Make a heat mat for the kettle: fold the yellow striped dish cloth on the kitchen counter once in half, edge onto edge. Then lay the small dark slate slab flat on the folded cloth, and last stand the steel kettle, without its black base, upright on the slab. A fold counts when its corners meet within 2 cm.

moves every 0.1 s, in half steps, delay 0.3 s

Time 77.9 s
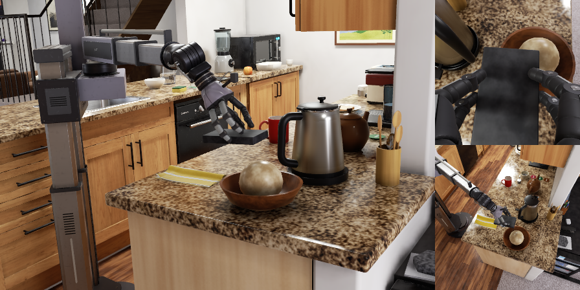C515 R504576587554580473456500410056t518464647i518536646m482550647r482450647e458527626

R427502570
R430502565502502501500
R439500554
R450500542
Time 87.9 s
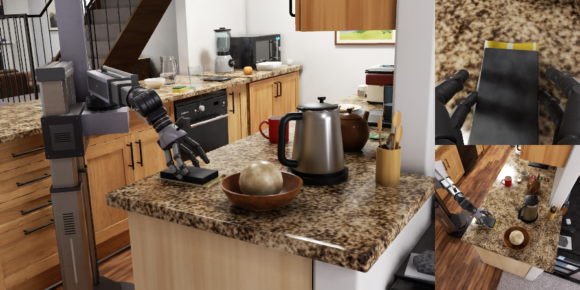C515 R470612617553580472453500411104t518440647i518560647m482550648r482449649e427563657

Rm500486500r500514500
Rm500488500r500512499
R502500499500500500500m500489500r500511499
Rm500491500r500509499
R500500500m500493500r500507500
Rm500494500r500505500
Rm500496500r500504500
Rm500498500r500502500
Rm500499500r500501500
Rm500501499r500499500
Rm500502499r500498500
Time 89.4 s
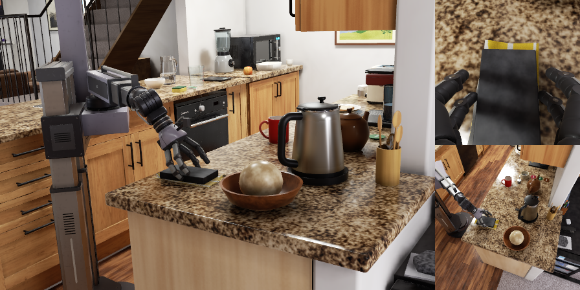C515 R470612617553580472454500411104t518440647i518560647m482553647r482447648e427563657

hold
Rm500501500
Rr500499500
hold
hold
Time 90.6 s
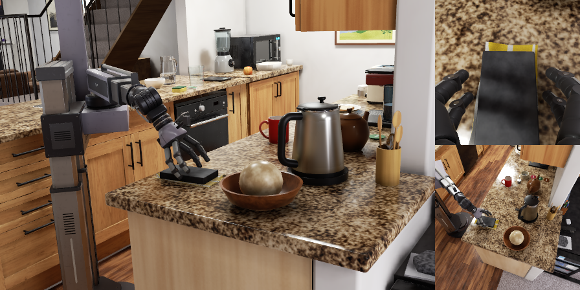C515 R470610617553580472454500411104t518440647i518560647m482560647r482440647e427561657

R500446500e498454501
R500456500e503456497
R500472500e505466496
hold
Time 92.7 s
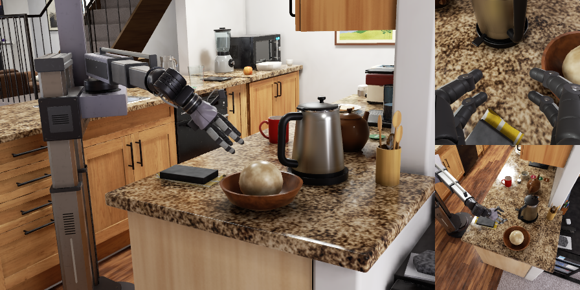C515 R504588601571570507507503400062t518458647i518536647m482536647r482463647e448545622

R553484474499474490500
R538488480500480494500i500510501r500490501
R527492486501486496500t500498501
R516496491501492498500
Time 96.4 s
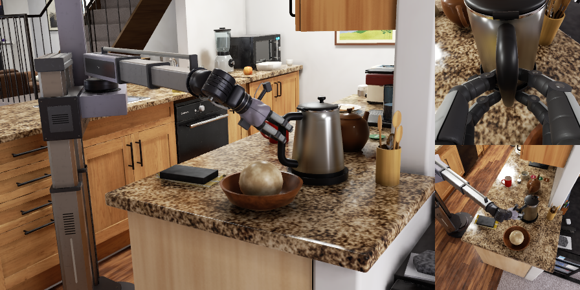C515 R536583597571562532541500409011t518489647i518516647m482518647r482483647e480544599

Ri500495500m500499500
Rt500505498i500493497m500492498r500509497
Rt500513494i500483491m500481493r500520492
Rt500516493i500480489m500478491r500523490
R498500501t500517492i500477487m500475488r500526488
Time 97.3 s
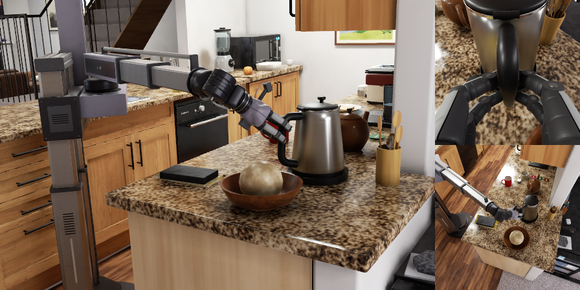C515 R537583598571563532541500409000t519492645i518508646m482517646r482486646e480544599

R499488498i500466476e495492497
R499470498e495476497
R498450501t499523486m500461476e493460498
R497436503e491454498
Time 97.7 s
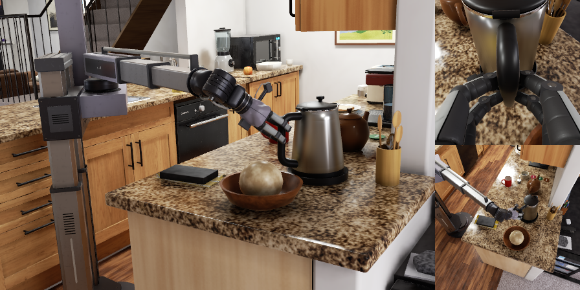C515 R536583597571563531541500409000t519494644i518506645m482517646r482486645e480544600

R497434503e491454497
R498438501i500465474m500461478r500537479e493454496
R496442501503500491500e488462495
hold
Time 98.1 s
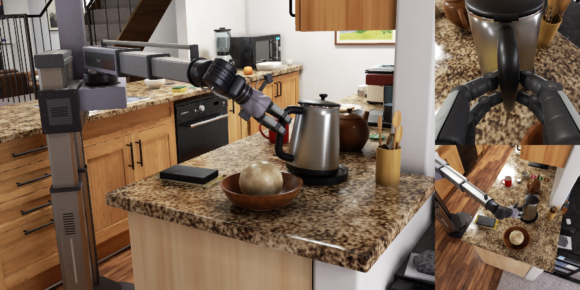C515 R536576597570565531541500409000t519493645i518508646m482518644r482487644e480537600

R496478501
hold
Ri500464473r500536480
R496482501503500491500
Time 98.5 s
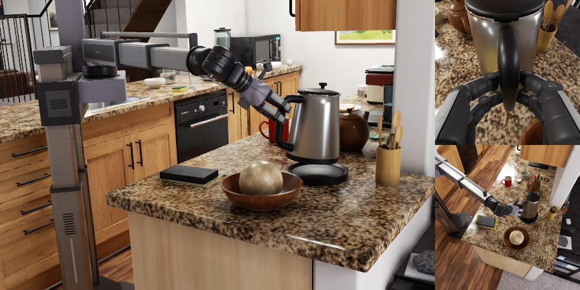C515 R536569597570564531541500409000t519494645i518508646m482518644r482487644e480529600

R494480500505500490500
R485478500507500488500
R473478500508500485500
R452478502e452498500
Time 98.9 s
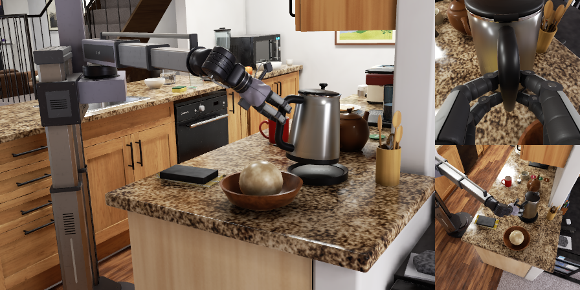C515 R536569597570564531541500409000t519494645i518508646m482518644r482487644e480530600

R434478503505500488500e439494504
R416478505e422492505
R405480504505500490500t499523485i500463472e414496505
R399482505e410494506
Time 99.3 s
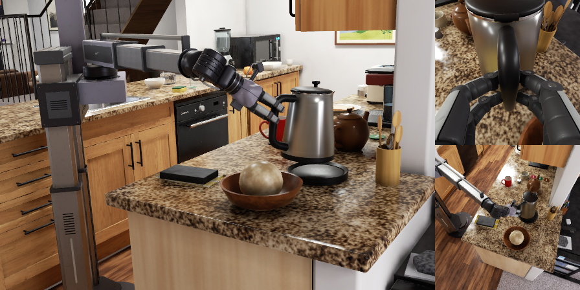C515 R530569597572562532540500409000t519494645i518508646m482518644r482487644e475531599

R398486508e409496509
R398486510r501535481e410496513
R401486511e412494512
R401486511502500493500e414492513
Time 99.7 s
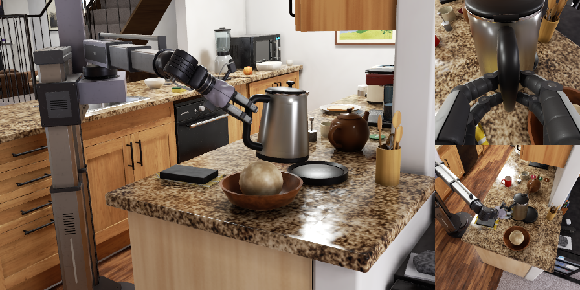C515 R510568598572561532540500408000t519494645i518508646m482518644r482487644e457530601

R400486514e413492516
R402484515e415492515
R402486515e415494515
R403486517504498493500e415494517
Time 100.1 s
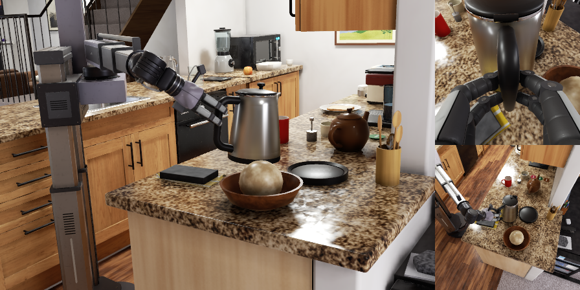C515 R489569600572562531540500408000t519493645i518507646m482518644r482487644e439531604

R401486517e415494517
R401486517e414494520
R403486519i501463471m501461479r501535482e416494519
R413484516e424494517
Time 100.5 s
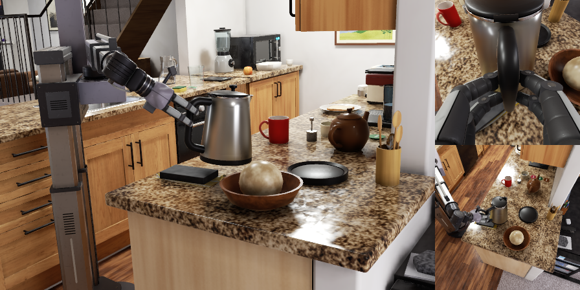C515 R469569603571563532541500409000t519493645i518507646m482518644r482487644e421530607

R422484511e431494513
R436484509e444494509
R450484507e456494507
R464484505e468494505
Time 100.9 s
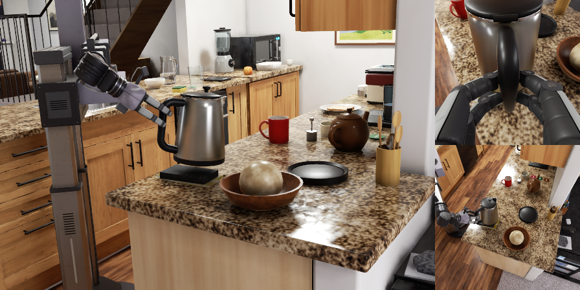C515 R450569606571563532541500409000t519493645i518507646m482518644r482487644e403530611

R476484505e478494504
R487484504e489494503
Rt499524484i501463470m501461479r501535482e494494502
hold
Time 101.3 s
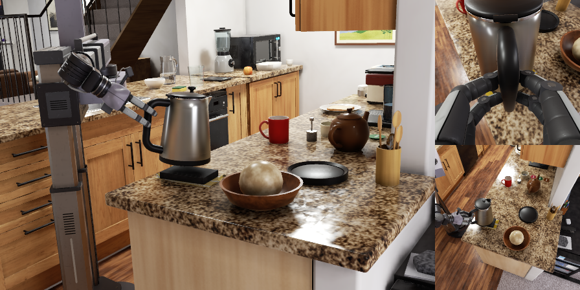C515 R440569607571563532541500409000t519493645i518507646m482518644r482487644e394530612

hold
R498490501
R498502501
R498518501e496528499
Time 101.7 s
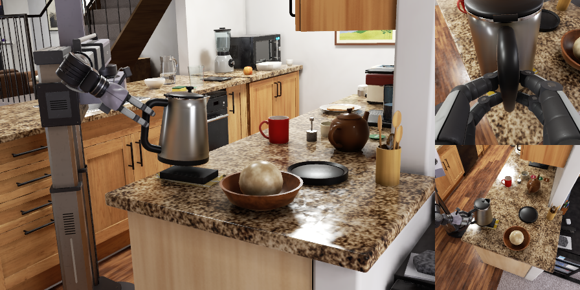C515 R440569607571563532541500409000t518493645i518507646m482518644r482487644e392530613

R498530501e496538499
R498532501e496540499
R497526503e499536502
R498510501e499520502
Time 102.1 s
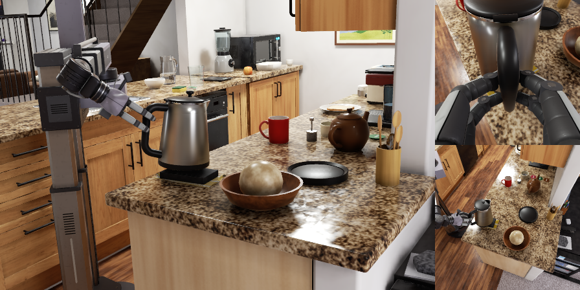C515 R440574607571563532541500409000t518493645i518507646m482518644r482487644e392534613

Re501502502
hold
hold
hold
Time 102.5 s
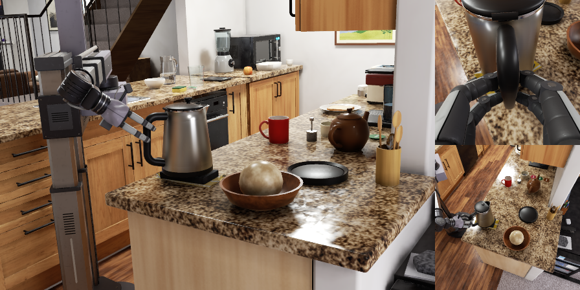C515 R440581607572562532541500409000t518494645i518506645m482518645r482487645e392542613

hold
hold
R499496502499500502500t500521487i501467475m501464482r501532485
Rt500510495i500483491m500483494r500515495
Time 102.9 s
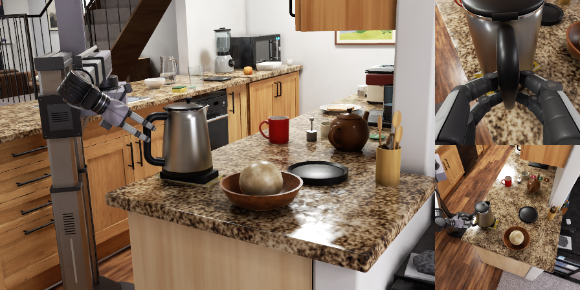C515 R440580607572561532541500409000t518494645i518506645m482518645r482487645e392542612

Rt500499500i500500501m500499500r500501500
Rt500499500i500501500m500501500r500499500
Rt500499499i500501499r500499499
Rt500499499i500501499m500501499r500499499
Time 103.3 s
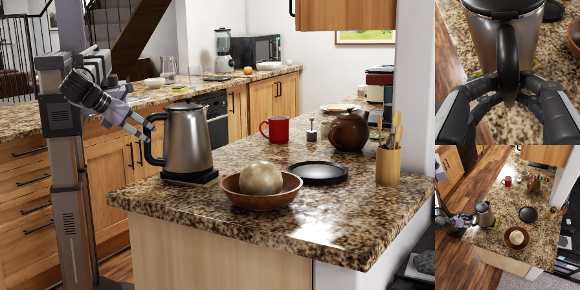C515 R440581608570564532541500409000t518493645i518507645m482518645r482486645e393541613

Rt500497499i500503499m500502499r500497499
Rt500485501i500515500m500511500r500489500
R500500500t500480502i500523500m500516501r500484501
Rt500485502i500519501m500512502r500488502
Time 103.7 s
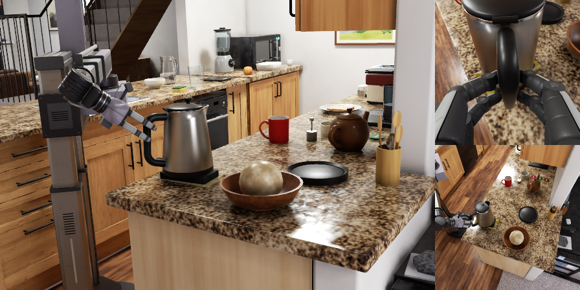C515 R440580608571563532541500409003t518491644i518510646m482521645r482484645e393541613

Rt500493501i500509501m500505501r500495501
Ri500501500m500499500r500500501
Rt500497500i500501500m500499500r500499500
R488498495t500492500i500507500m500505500r500493500
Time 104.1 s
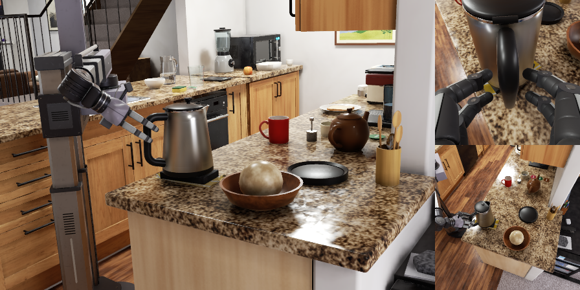C515 R440580608571562532541500409042t518472646i518530646m482535647r482470646e392541613

R473496487501500498500t500487500i500512500m500511500r500488500
R452494479503500495500t500486500i500513500m500512500r500487500
R437492471503500495500t500491500m500507500
R433492470503500495500i500505500r500495500
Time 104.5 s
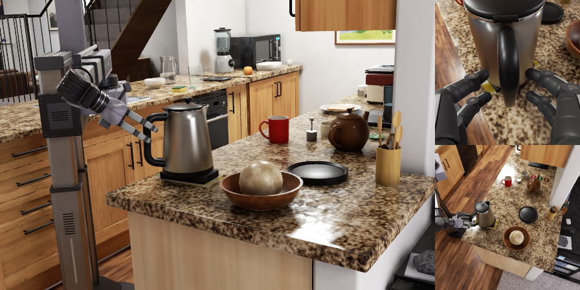C515 R438580607571562532541500409052t518466647i518534646m482536647r482466647e392541612

R440490474501500496500
R452492479501500498500
R466494485501500498500
R483498491
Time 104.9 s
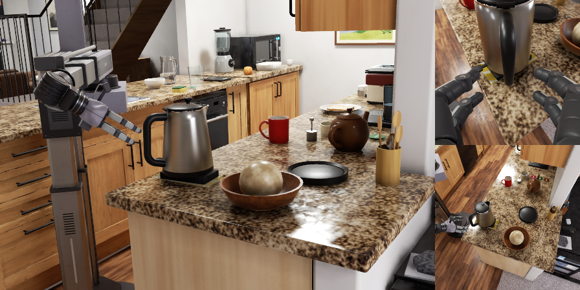C515 R425578601574559533541500409074t518455647i518545646m482545647r482455647e380542607

R495500497
hold
hold
hold
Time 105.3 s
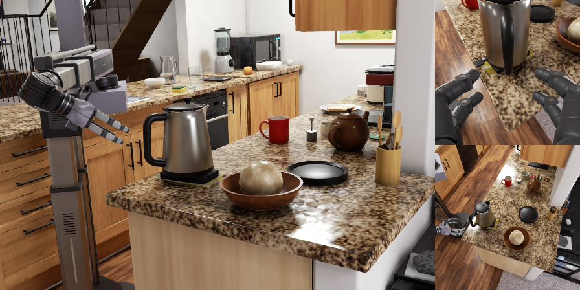C515 R419577598575557533541500409074t518455647i518545646m482545647r482455647e373541603

hold
hold
hold
hold
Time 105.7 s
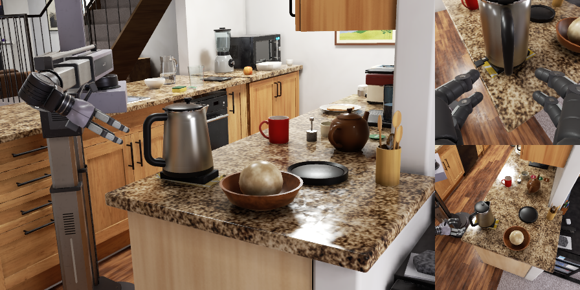C515 R419577599575557533541500409074t518455647i518545646m482545647r482455647e373541603

hold
hold
hold
hold
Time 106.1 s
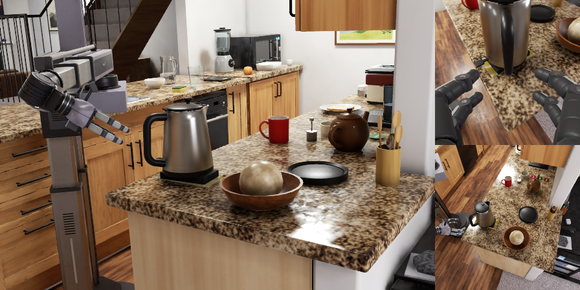C515 R419577599575557533541500409074t518455647i518545646m482545647r482455647e373541603

done
